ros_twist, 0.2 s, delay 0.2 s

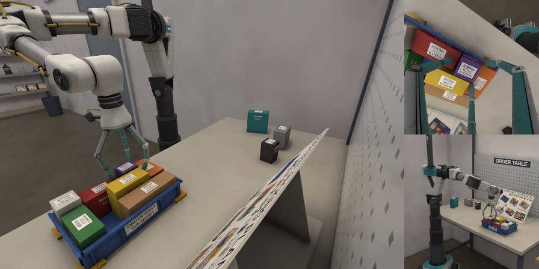R 110 -544 102, 2 5 -100, 41 91 5, 88, tips 0 -61 200, 39 23 200, -38 23 200. Base. Camera 470 -982 432, -23 88 -41, 97 24 -4

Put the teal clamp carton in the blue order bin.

twist: {linear: {x: 0.025, y: 0.024, z: 0.088}, angular: {x: 0.00, y: 0.02, z: 0.11}}
gripper: {position: 0.088}
thumb: {thumb_x: 0.000, thumb_y: 0.000, thumb_z: 0.000}
index: {index_x: 0.000, index_y: 0.000, index_z: 0.000}
middle: {middle_x: 0.000, middle_y: 0.000, middle_z: 0.000}
cmd_vel: {linear: {x: 0.000, y: 0.000}, angular: {z: 0.00}}
